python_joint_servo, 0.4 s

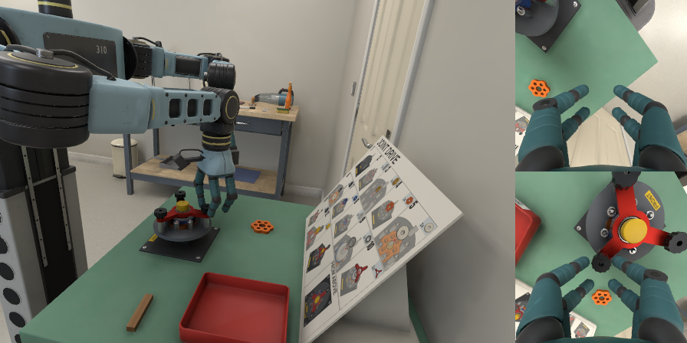R joints 82 21 -92 97 -99 86 119, 435 -21 98, 0 0 -100, -74 68 0, 30, tips 18 -23 131, 19 23 131, -19 18 130, -19 -18 130. L joints 86 58 -89 129 -94 89 -151, 366 177 141, 0 0 -100, -75 66 0, 33, tips 19 24 131, 19 -24 131, -19 -24 131, -19 24 131. Torso joints 735. Base. Camera 647 -584 403, -20 92 -34, 97 24 9
right.servo_j([1.425, 0.371, -1.604, 1.698, -1.722, 1.503, 2.077])
right.gripper.move(0.030)
right.move_thumb(0.018, -0.023, 0.131)
right.move_index(0.019, 0.023, 0.131)
right.move_middle(-0.019, 0.018, 0.130)
right.move_ring(-0.019, -0.018, 0.130)
left.servo_j([1.492, 1.018, -1.560, 2.257, -1.639, 1.555, -2.629])
left.gripper.move(0.033)
left.move_thumb(0.019, 0.024, 0.131)
left.move_index(0.019, -0.024, 0.131)
left.move_middle(-0.019, -0.024, 0.131)
left.move_ring(-0.019, 0.024, 0.131)
torso.move(0.735)
base.move(0.000, 0.000, 0.000)

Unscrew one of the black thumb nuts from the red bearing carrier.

right.servo_j([1.416, 0.389, -1.588, 1.695, -1.728, 1.515, 2.558])
right.gripper.move(0.007)
right.move_thumb(0.018, -0.011, 0.128)
right.move_index(0.019, 0.005, 0.126)
right.move_middle(-0.019, 0.004, 0.126)
right.move_ring(-0.019, -0.004, 0.126)
left.servo_j([1.494, 1.019, -1.559, 2.257, -1.636, 1.556, -2.629])
left.move_thumb(0.019, 0.025, 0.131)
left.move_index(0.019, -0.025, 0.131)
left.move_middle(-0.019, -0.025, 0.131)
left.move_ring(-0.019, 0.025, 0.131)
torso.move(0.734)
